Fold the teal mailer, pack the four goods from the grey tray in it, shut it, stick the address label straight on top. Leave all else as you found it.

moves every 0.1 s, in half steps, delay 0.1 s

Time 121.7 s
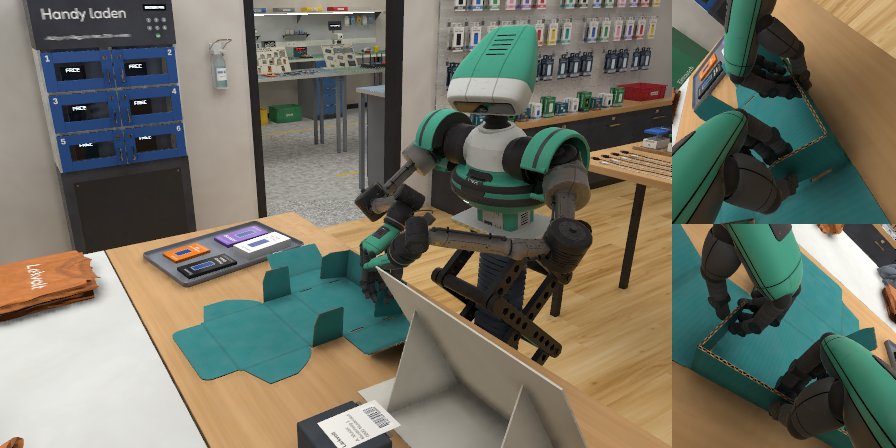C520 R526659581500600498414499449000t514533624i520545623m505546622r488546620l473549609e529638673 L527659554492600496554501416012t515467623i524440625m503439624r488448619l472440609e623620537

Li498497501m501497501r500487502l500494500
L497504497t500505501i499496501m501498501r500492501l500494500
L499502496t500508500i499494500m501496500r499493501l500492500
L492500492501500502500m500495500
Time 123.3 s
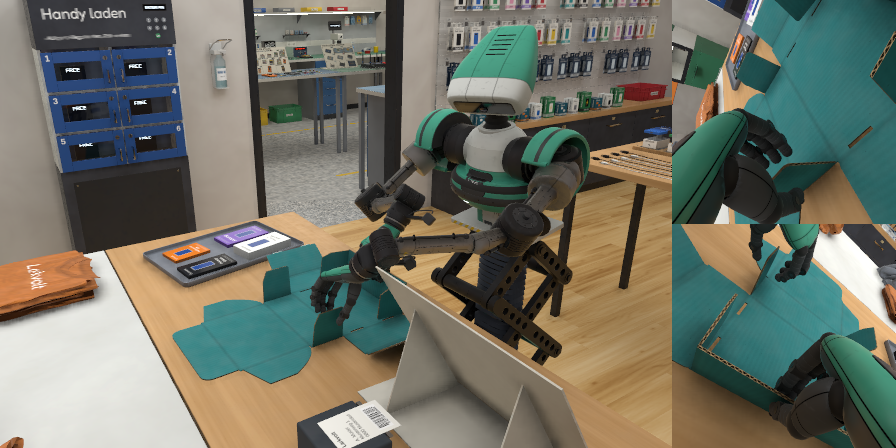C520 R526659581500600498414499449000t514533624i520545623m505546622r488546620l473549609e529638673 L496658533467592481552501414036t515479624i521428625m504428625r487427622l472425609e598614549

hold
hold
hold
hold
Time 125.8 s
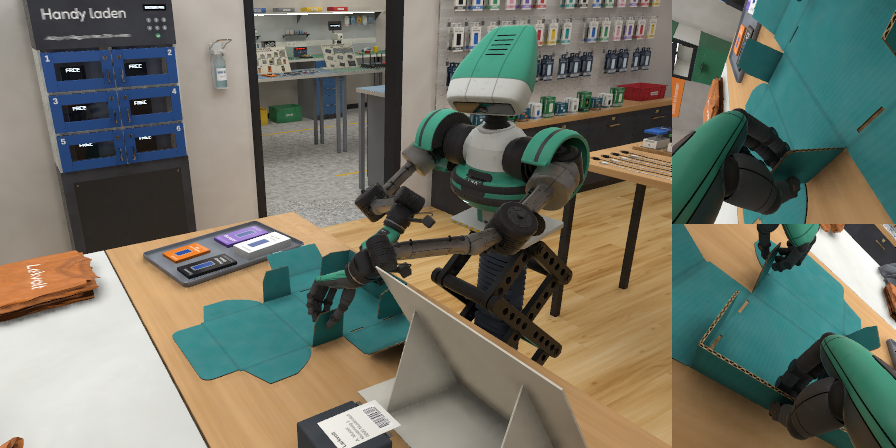C520 R526661580500600498414499449000t514533624i520545623m504546623r488547621l473549609e529639673 L493660531464591478553501415006t515465624i521443625m504446625r487449622l472445610e597614550

Lt500496500i500505500
Lt500499500i500505500
Lt501493498i500503499m500502499r500503499l500503500
Lt502484494i499506496m501504497
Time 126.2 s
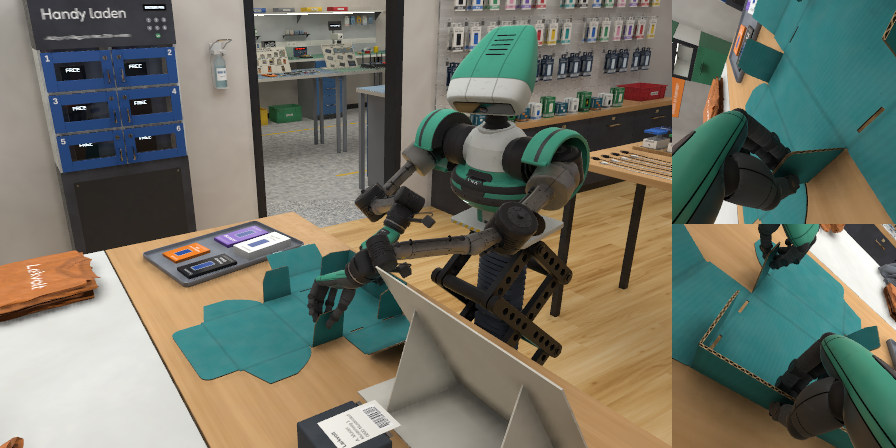C520 R526661580500600498414499449000t514533624i520545623m504546623r488547621l473549609e529639673 L493660531464591478553501415001t515464625i521448626m504448626r487449622l472447610e597614550

Lt502477490i499509495m501506496
L498502499t502479491r501504498
R491524496 L502498501499500502500m500507497
R488524495 L508494506496500507500r502505498e539514473
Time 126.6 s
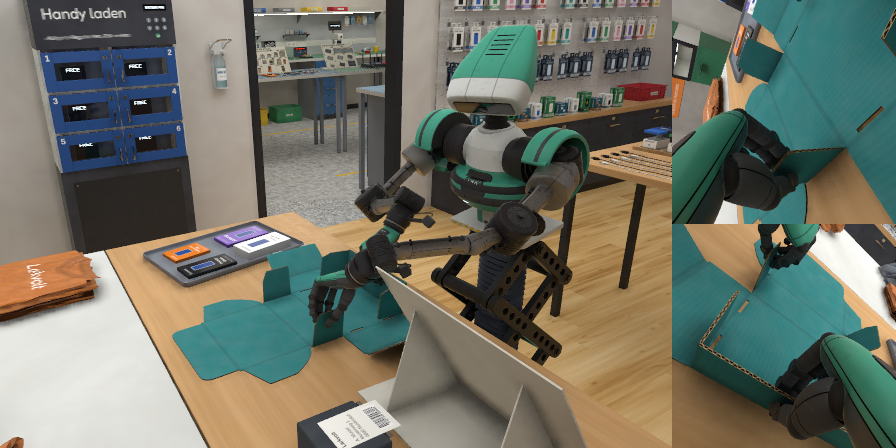C520 R526661580500600498414500449000t514533624i520545623m504546623r488547621l473549609e529639673 L493659531463590477553500415000t515462624i521448624m504449625r487450622l472450610e598615549

R488524495 L517492510493498512500
L525490516490498517500r501504498
L535492522489500520500
L541494529487500522500
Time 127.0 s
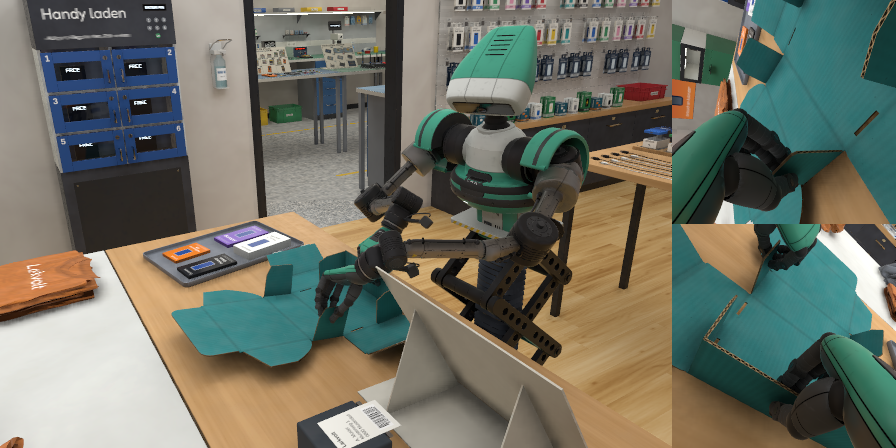C520 R525661579500600498414500449000t514534624i520546623m504547623r487547621l473549609e529639673 L496657533455585472553500416000t515462624i521449624m504449625r487450622l472450610e607618544

L545500530487500522500
L546506533487500522500
L543516532487500522500t505478491i499507497r501503499
L542524533487500522500
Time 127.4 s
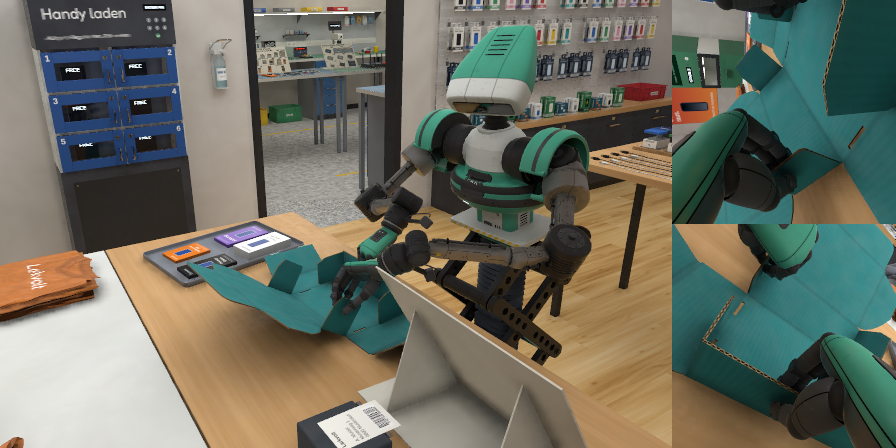C520 R525661579500600499414500449000t513534624i520546623m504547623r487548621l473550609e529639673 L504656538442573463553500415000t513463624i521449624m504450625r487450621l472450610e624624538

L539532529487500522500
L536538526489500520500
L530540519489500515500t508478491
L522542513493500512500
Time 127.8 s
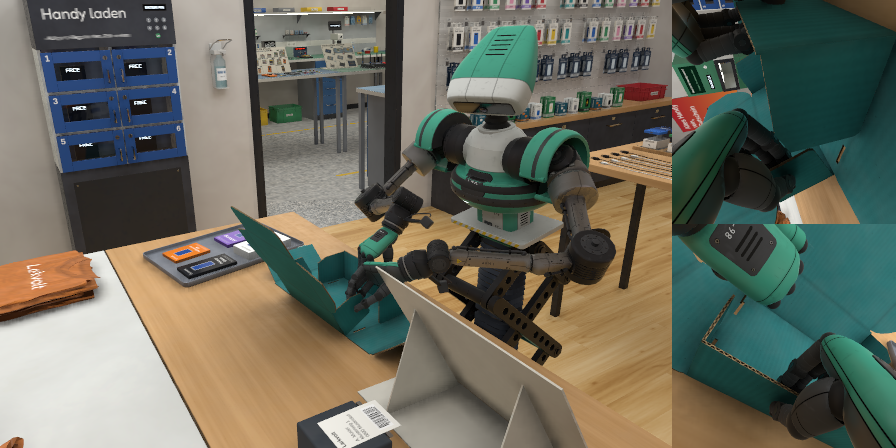C520 R525661580500600498414499449000t513534624i520546623m504547623r487548621l473550609e529639673 L511658543431558457553501415000t511462623i520449624m504450625r488450622l472450610e637627537

L512544505496500507500
L502546499
L495546495t510479491i500507497m501506497r501504498
L492546492t506479492i500509496r500503498
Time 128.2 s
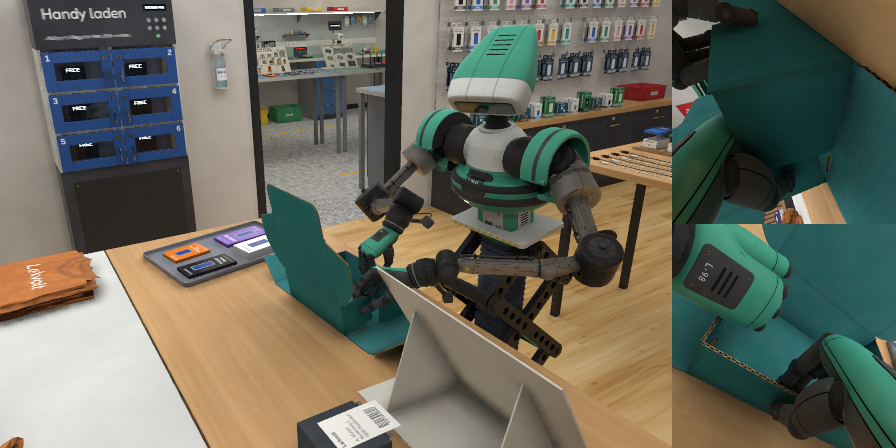C520 R526661580500600498414499449000t513534624i520546623m504547623r487548621l473549609e529639673 L514662546427551455553501415000t512461623i520449624m504449625r488449622l472450610e643630538

L493542487
L492542486
Lr501503499l501501499
L492540486
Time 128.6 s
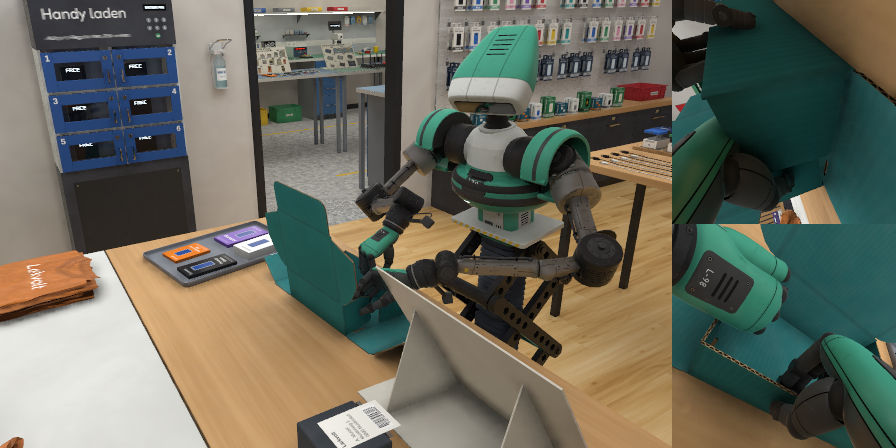C520 R526661580500600498414499449000t513534624i520546623m504548623r487548621l473549609e529639673 L514663546427552455553501415000t511460623i520448624m504449625r487449621l472450609e642630539

hold
L495530487502498493500
R491526496 L499512488507494488500
L501506487507492486500
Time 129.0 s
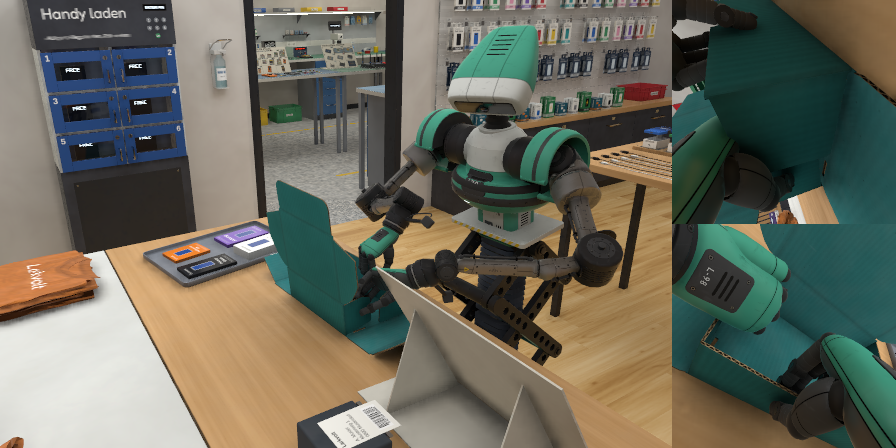C520 R525661580500600498414499449000t513534624i520546623m504548623r487548621l473549609e529639673 L515663546430556456554501416000t511461623i521448625m504448625r487449622l472451609e642630538

R491526496 L500512492
L501520498
L502526499
L501528498
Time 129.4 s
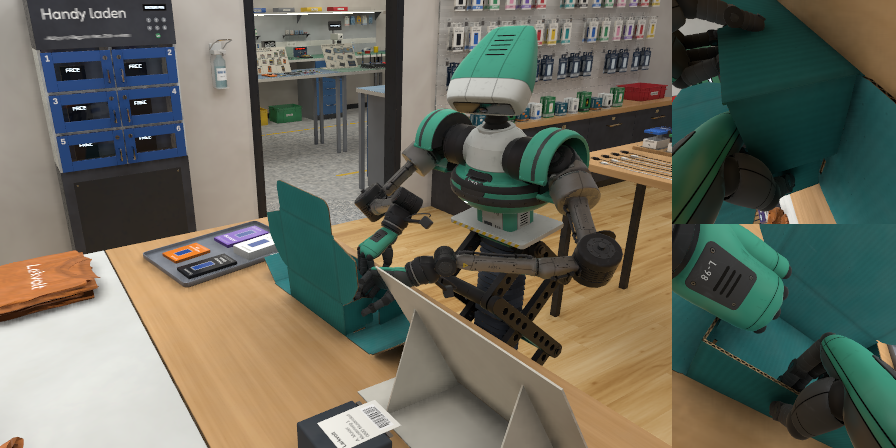C520 R525661579500600498414499449000t513534624i520546623m504548623r487548621l473550609e529639673 L515663546432558455556500417000t511461623i521448624m504448625r487449622l472451609e642630538

L499530496
L498534494
L496536491
L496536491
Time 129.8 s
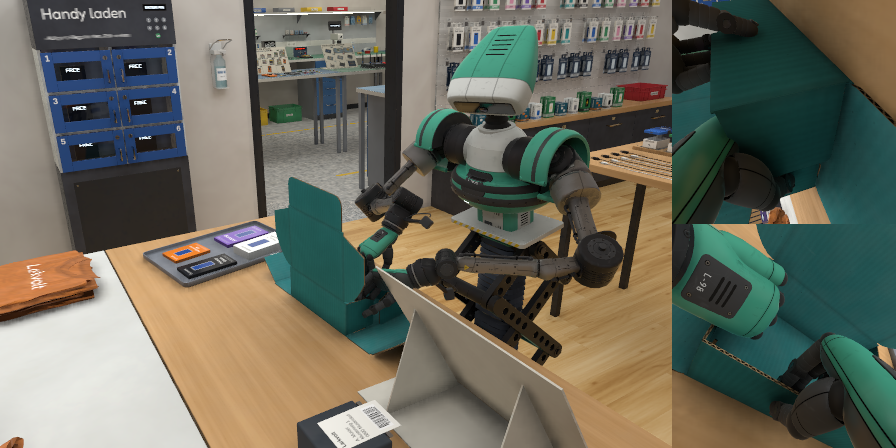C520 R525661580500600498414499449000t513534624i520546623m504548623r487548621l473550609e529639673 L516664546432557454556500417000t511461623i521448624m504449625r487449622l472450609e643631539

hold
hold
R495504495500500500500
hold
hold
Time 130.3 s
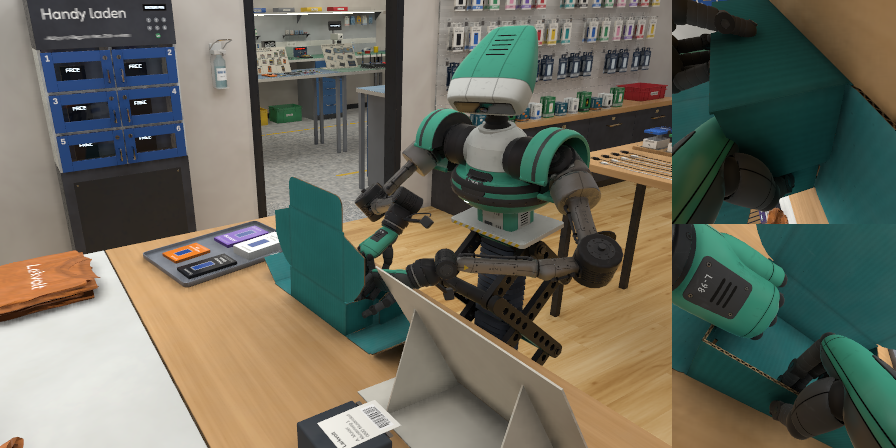C520 R525661579500600498414499448000t513534624i520547624m504548624r487549622l473550609e529639673 L515664546432558455556501417000t511461623i521448624m504449625r487449622l471450609e643631539

L497534490
R495508495
R495504495
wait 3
Rt503518494i500494497 L497538490500498500500
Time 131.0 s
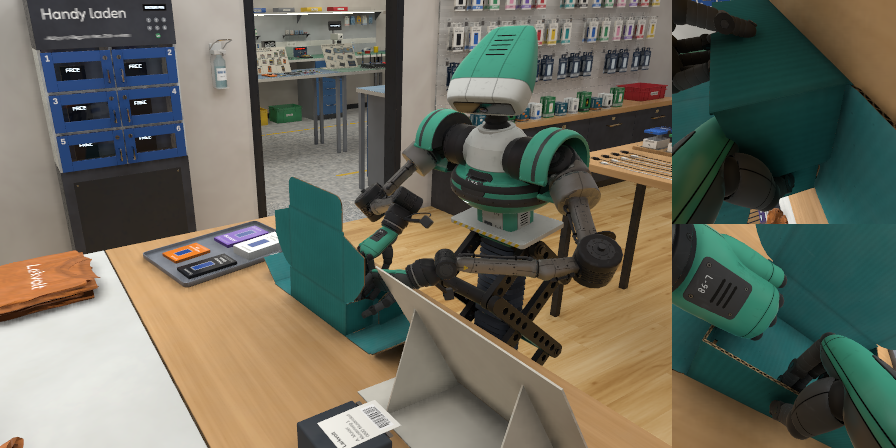C520 R525660579500600498414499448000t513535624i520547624m504548624r487549622l473550610e529639673 L515664546432558455556501417000t511461623i521448624m504449625r487449622l471450609e643631539

R497500497t501507498i500498499m500499499r500499500 L500542492499498502500
R499482504503502497500t500499500i500501500m500501500r500501500l500501500
R504462514 L500544492
R504436514t500499500r500500499l500501500
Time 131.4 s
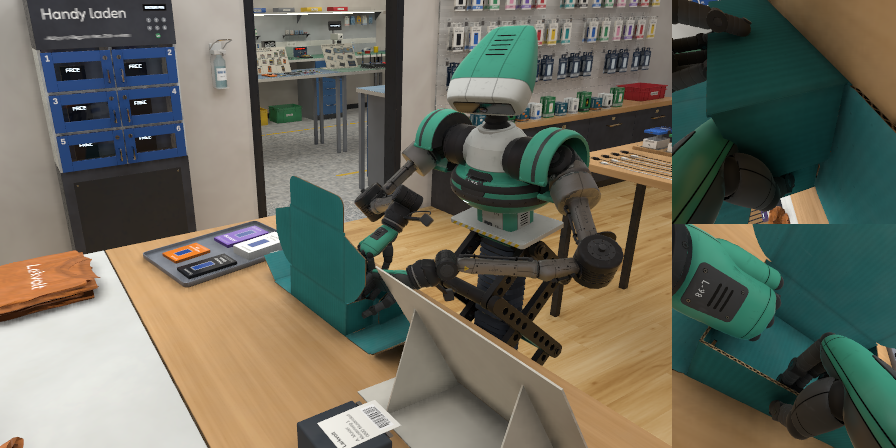C520 R525657580501600499414500449002t514534624i520550625m504551625r487552623l473552610e529638672 L515664546432557454556501417000t511461623i521448624m504449625r487449622l471450609e643631539

R499424513500498500500t500498500i500499499m500500499r501500499l500501500 L498542492498500501500
R480418526497486503500t500495500i499501499m500502499r500502499l499503500
R455428549491472506500t500490500i500515500m500514499r500515500l499515500
R429450570486458508500t501486501i500516501r501518500l499520500
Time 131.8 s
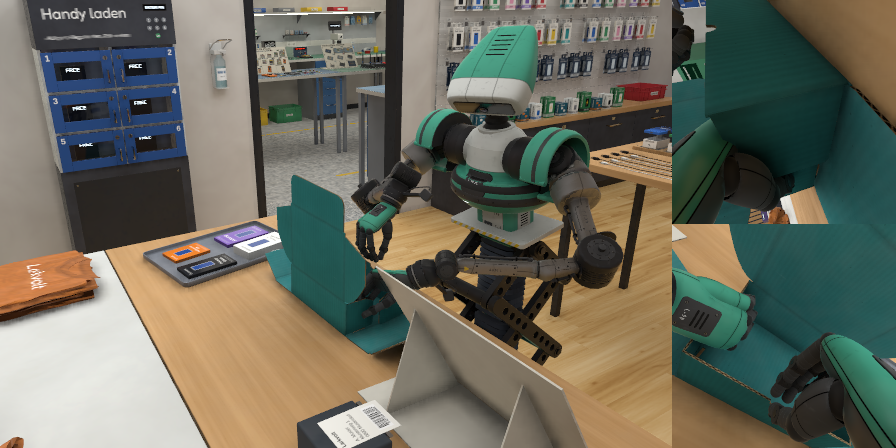C520 R524643585499600497417498444007t514530624i520551624m504553624r487554622l472555610e526635673 L515664546431557455556501417000t511461623i520448624m504449625r488449622l472450609e643631539

R418474581484446508500t501490501i501517501m500516501r501512499l500516499e474492655
R413490587482440511500t501496500r501508499l501508499
R413496587482440511500t501501500l501503499
R413504587480440511500r500503500
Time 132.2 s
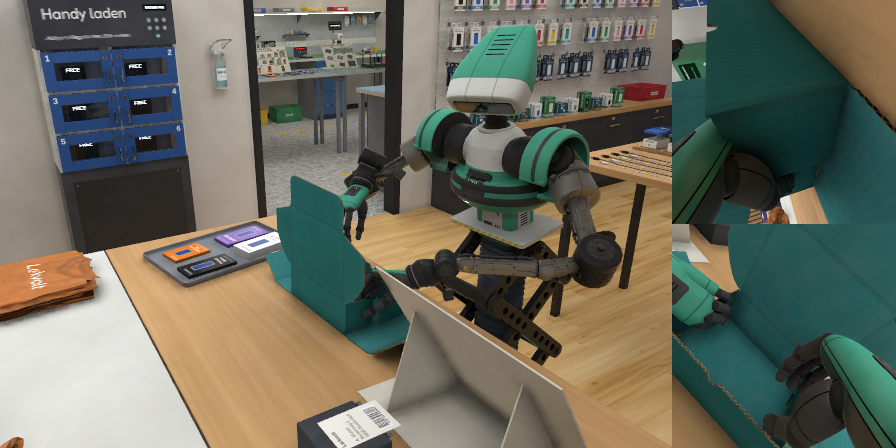C520 R506637604496598482448483416036t515520624i521571625m504572625r488572622l473574609e522632708 L515664547432557454556501417000t511461623i521448624m504449625r487449622l472450609e643631539

R408508584480440509500t500501500i500501500l500501500
R404512583480440509500
R398514578480442509500
R398520576480442509500
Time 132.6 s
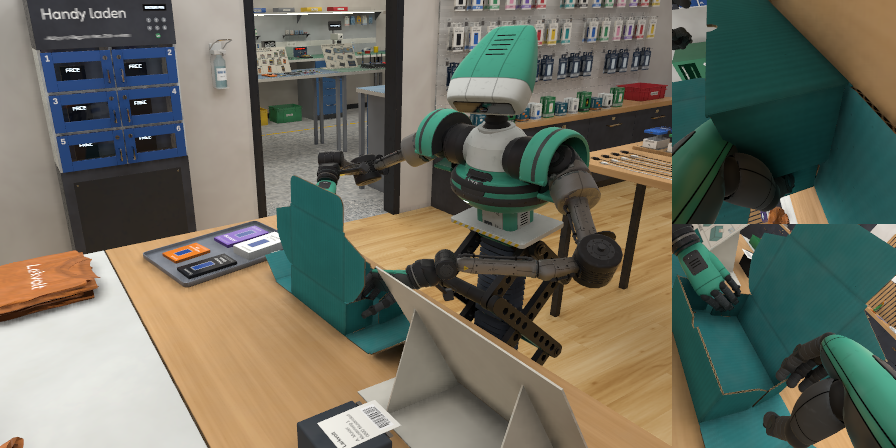C520 R491638618499595469483469406036t515521624i521572625m504572625r488573622l473575609e526627726 L515664547432557454556501417000t511461623i521448624m504449625r487449622l472450609e643631539

R397526572480442509500
R399532566482442509500
R406538558482444509500
R420556542486452508500
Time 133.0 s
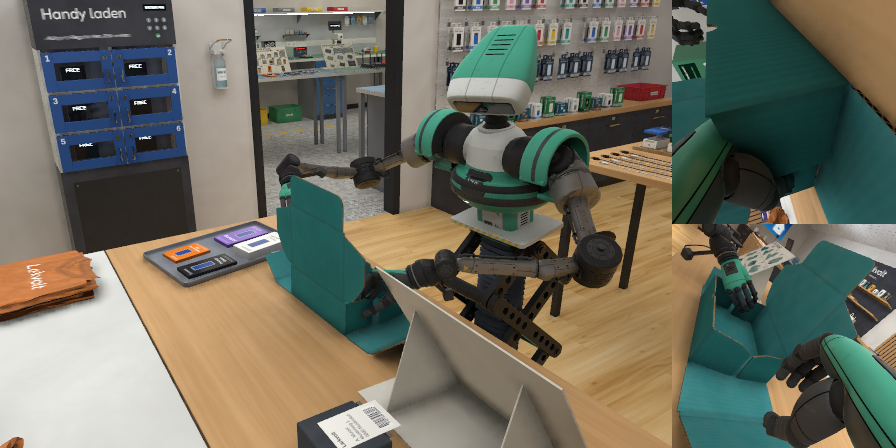C520 R470643635508589455526454415036t515521624i521572625m504572625r488573622l473575609e523628720 L515665547432557454556501417000t511461623i520448624m504449625r487449622l472450609e643631539

R439576526489462507500
R466578505497476503500
R491564488
R504540482
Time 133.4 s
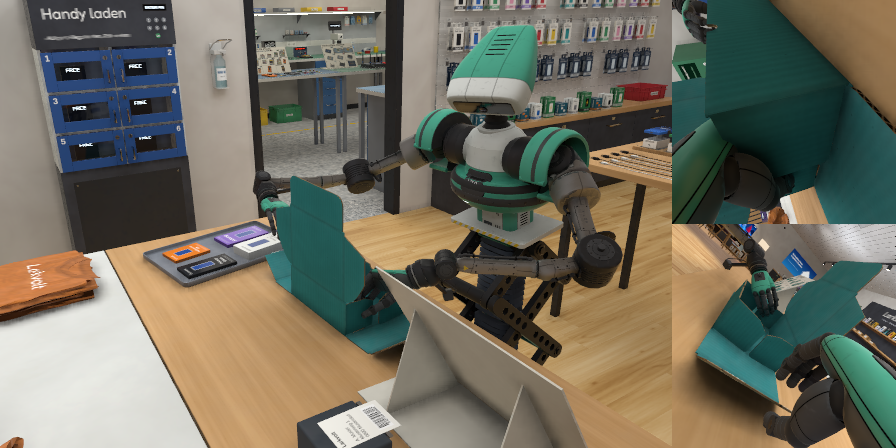C520 R462654638514586450542450424036t515521624i521572625m504572625r488573622l473575609e519627708 L515665547432557454556501417000t511461623i520448624m504449625r487449622l472450609e643631539

hold
hold
hold
hold
hold
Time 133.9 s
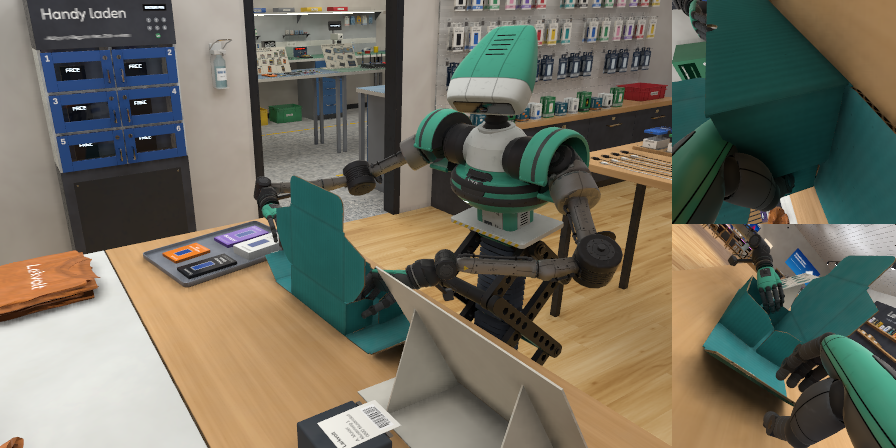C520 R463657637514586452542451424036t515521624i521572625m504572625r488573622l473575609e519628706 L515665546432557454556501417000t511461623i520448624m504449625r487449622l472450609e643631539

R494506493
R494508491
R494508491
hold
hold
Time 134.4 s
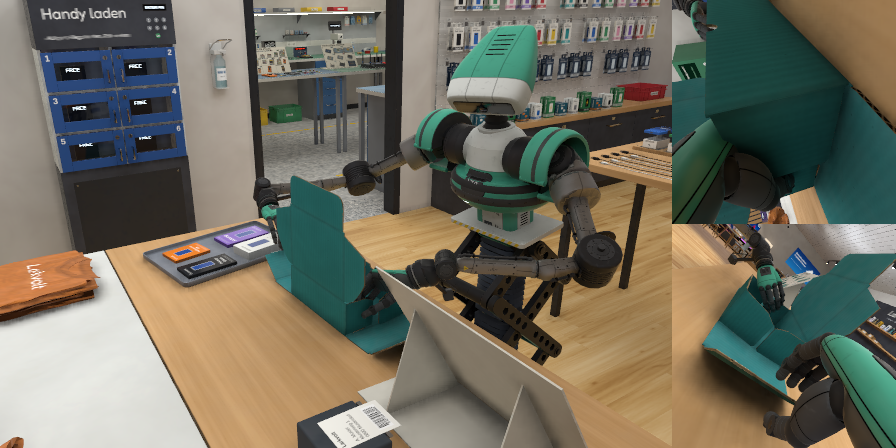C520 R463658637514587452542451424036t515521624i521572625m504572625r488573622l473575609e519628705 L515665546432557454556501417000t511461623i520448624m504449625r487449622l472450609e643631539

R508514483500502500500t500501500i500499500m500499500r500499500l500499500
R519524470t500507500i500493500m500493500r500493500l500493500
R524530465500502500500t500508500i500492500m500492500r500492500l500492500
R517526469t500505499i500498499m500499499
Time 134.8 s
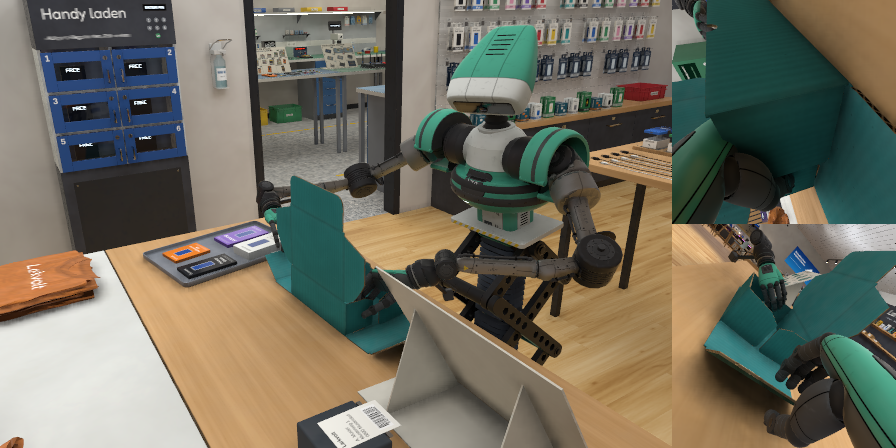C520 R466661633513586452541451423025t515527624i521567625m504566625r488567622l473569609e521631706 L515665546432557454556501417000t511461623i521448624m504449625r487449622l472450609e643631539

R507518480t499500500i500498500m500498500r500498500l500499500
R499510490t500503500i500496500m500496500r500495500l500495500
Rt500502501i500497501m500496501r500495500
Rt500504500i500495500m500495500r500495500l500495500
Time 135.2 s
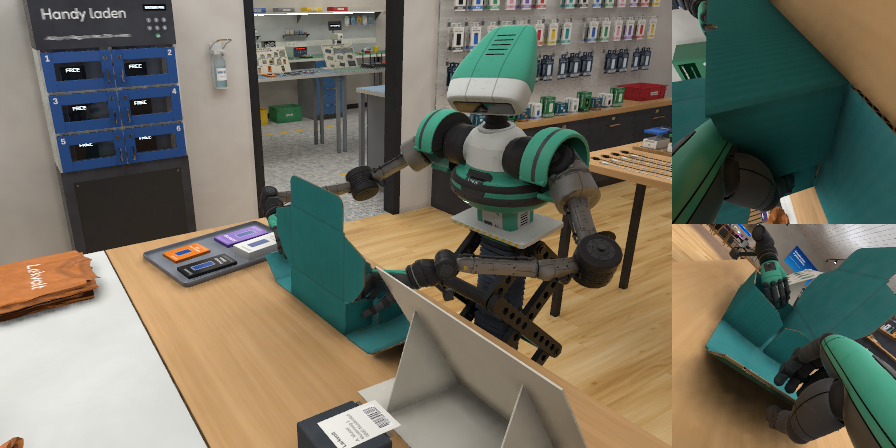C520 R468663631513586451541451423019t515530624i521563625m504563625r488562622l473564609e522632706 L515665547432557454556501417000t511461623i520448624m504449625r487449622l472450609e643631539

Rt500504500i500495500m500495500r500495500l500495500
Rt500505500i500494500m500494500r500495500l500495500
Rt500504500i500494500m500495500r500494500l500495500
Rt500504500i500494500m500494500r500494500l500495500
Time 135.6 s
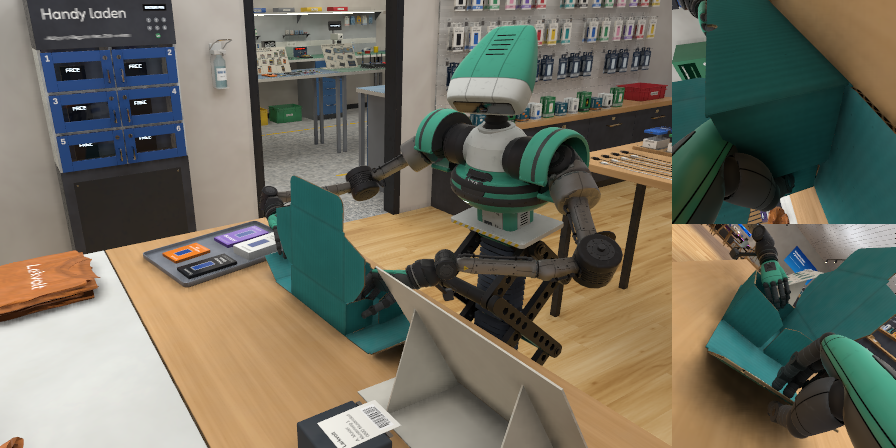C520 R468663631513586451541451423009t515534624i521558626m504557626r488556622l473559609e522632706 L515665547432557454556501417000t511461623i520448624m504449625r487449622l472450609e643631539

Rt500505500i500494500m500494500l500495500
Rt500504499i500497499m500499499r500496500l500495500
Rt501512496i500494497m501498498r500497499
Rt502518492i499491495m501495496r501496498
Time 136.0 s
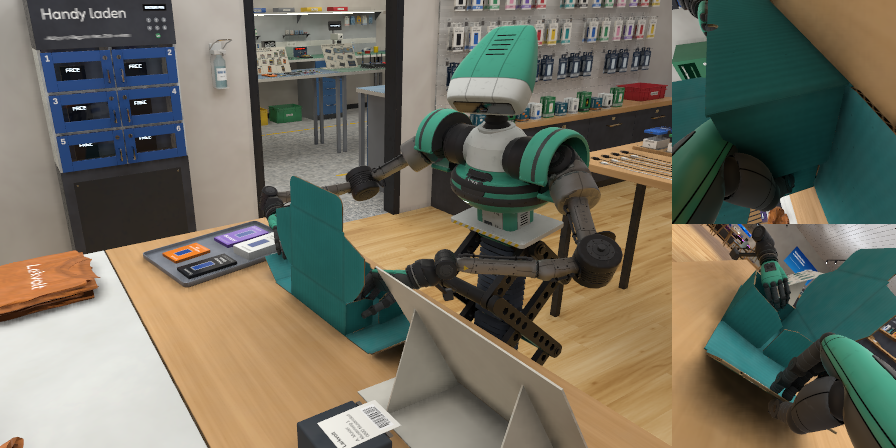C520 R468663631513586451541450424003t515537624i521554626m504555626r487553623l473552609e522632706 L515665547432557454556501417000t511461623i521448624m504449625r487449622l472450609e643631539

Rt502518493i499489495r501495498
R498500492506502500500m500493497r501495498l500499500
R509480473528504511500i499489496
R524458450552506524500
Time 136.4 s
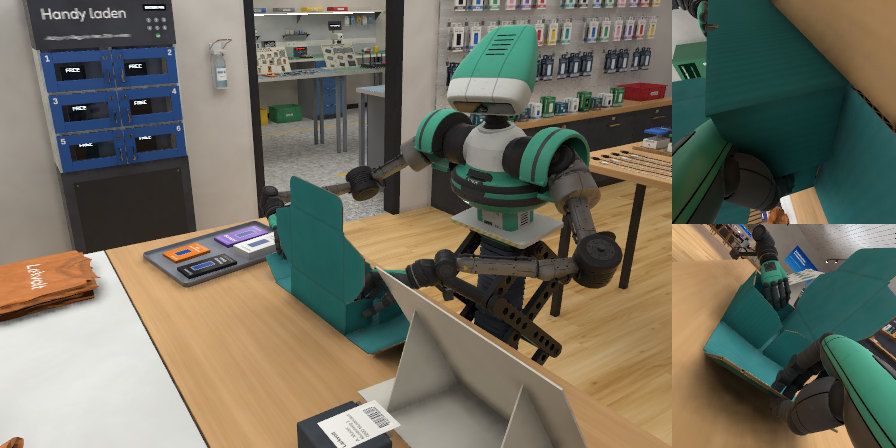C520 R468663630512587453541452422000t515539623i521553625m504554625r487553622l473551609e522632706 L515665547432557454556501417000t511461623i520448624m504449625r487449622l472450609e643631539

R538440430566508530500m500495498
R543438420565508528500
R544446416558508526500t503519493i500495498m500497499l500498499
R543454419551508522500i500498499m501499499
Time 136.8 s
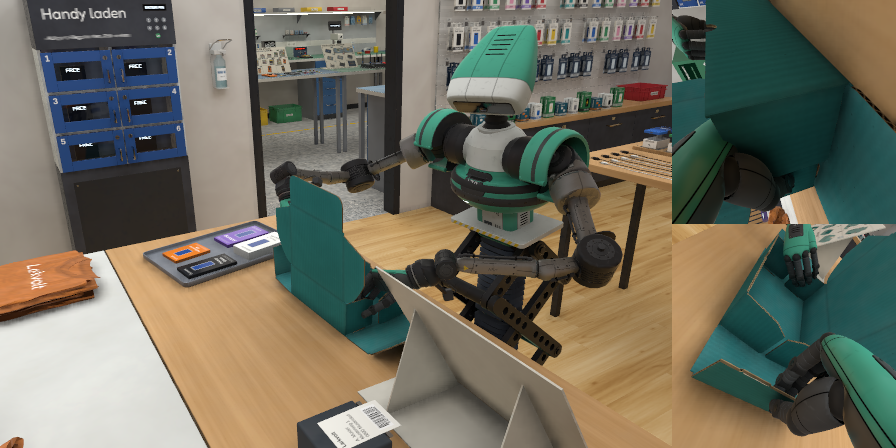C520 R476651618489599498543503410000t514535624i520548623m504551624r488552622l473554610e516623701 L515664546431557454556501417000t511461623i520448624m504449625r487449622l472450609e643631539

R541462421542508518500
R540468423535506516500i500501500m500501500
R539476426528504513500i500502501m500498499
R535482429521504511500i500496498l499495498
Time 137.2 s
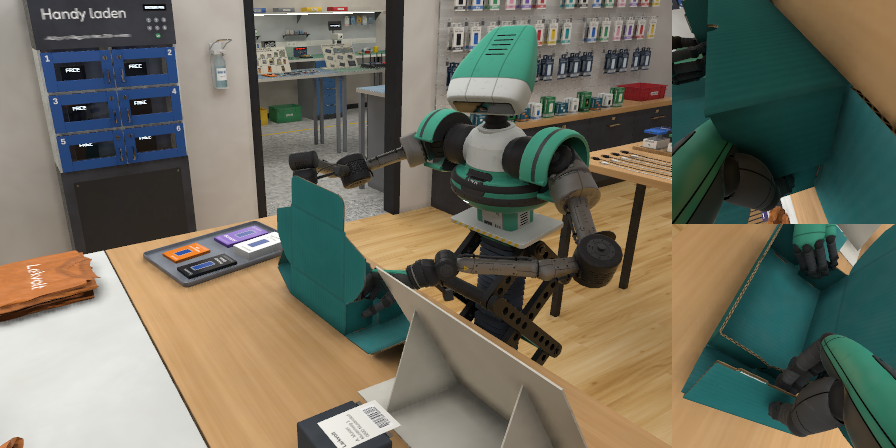C520 R484643606477594525538532413001t514533625i520548623m504551624r488552622l474556610e514615684 L515665547432557454556501417000t511461623i521448624m504449625r487449622l472449609e643631539

R533488436516504506500
R524492450t503518494i500497498r500497499l500496499
R493494498486502493500t501506499i500501501m500499500r500499500l500498500e495504522
R461498547464498482500t500499500i500503501m500501500r500501500l499500500
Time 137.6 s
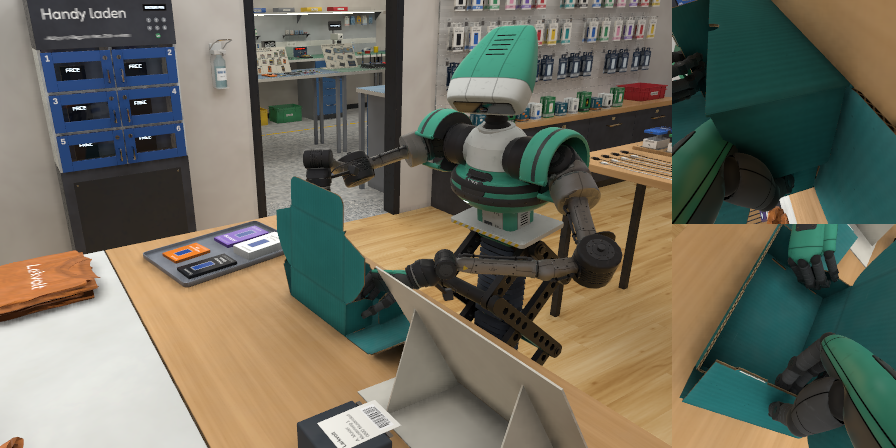C520 R489640598475592530537537415001t513533625i521547623m504550624r487553623l475557611e514612676 L515665546432557454556501417000t510461623i521448624m504449625r487449622l472449609e643631539

R439504584450496476500t500499500i500503501m500502500l500501500
R436514589450496474500t500499500i500504501m500503500r500502499l500502500
R439514582453496477500t500498499i500503500m500503500r500503500l499503500
R446510572460496480500t501496499i500508500m500507500r500507500l500503499
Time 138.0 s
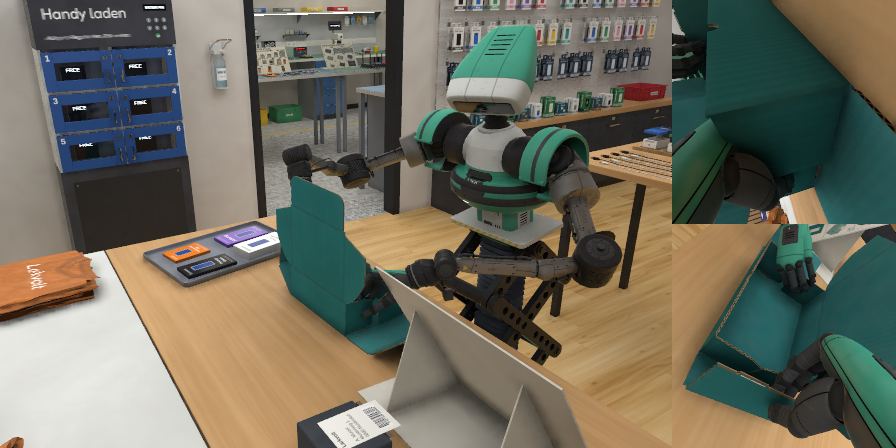C520 R480640612488599501542506409006t513531625i521551624m504552624r487554622l475558611e514618694 L515665546432557454556501417000t511461623i521448624m504449625r487449622l472449609e643631539

R457490557471496485500t501492499i500514501m500513501r501509499l499513499
R465474546478498487500t501489500i500519502m500517502r501513499l500513499
R458478554472496480500t501486500i500520501m500518501r500515500l499518499
R446504572461496471500t501484500i500519501m500519501r500517501l499516500
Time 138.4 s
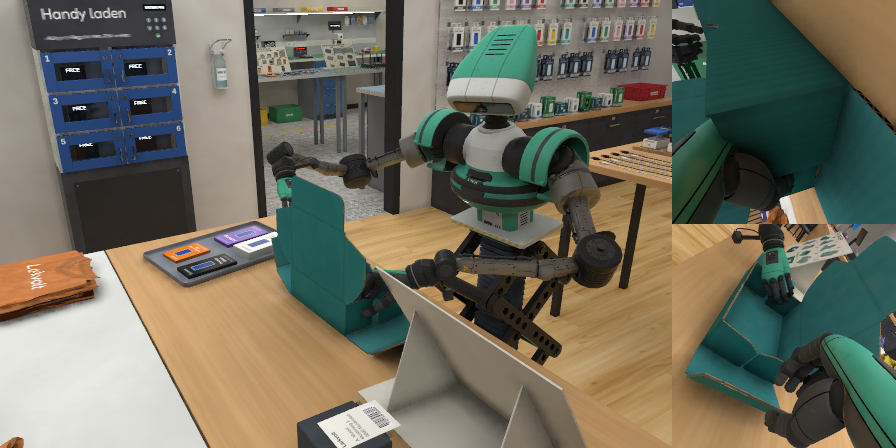C520 R472636625500597476543478412038t515519624i521571625m504571625r488569622l474574609e516622706 L515665546432557454556501417000t511461623i521448624m504449625r487449622l472450609e643631539

R439542584453494469500t500489500i500514500m500514500r500513500l499514500 L500542492
R441570582449494472500r500511500
R462562551464496482500t500499500
R482532517485500491500
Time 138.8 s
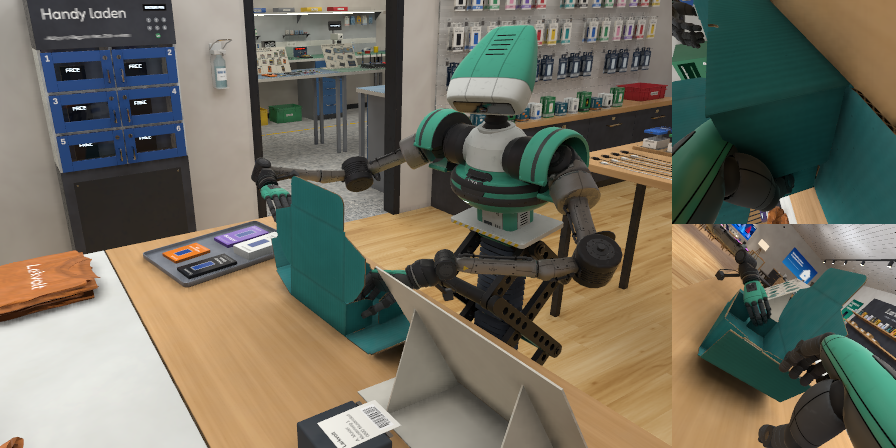C520 R462644639517584449539446425062t515508624i521585625m504585625r488584622l473588609e518625707 L515665546432557454556501417000t510461623i521448624m504449625r487449622l472450609e643631539

R495508497499500498500
hold
hold
R503532487485506491500
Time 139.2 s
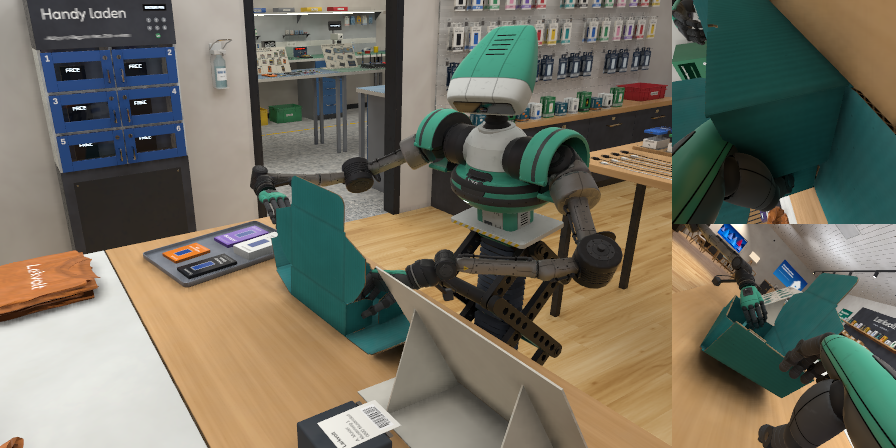C520 R462645640519582446538444427062t515508624i521585625m504585625r488586622l473588609e518625706 L515665546432557454556501417000t510461623i521448624m504449625r487449622l472450609e643631539

R509558479471510485500
R515574471474508488500
R516560465488504495500e517532495
R522538449
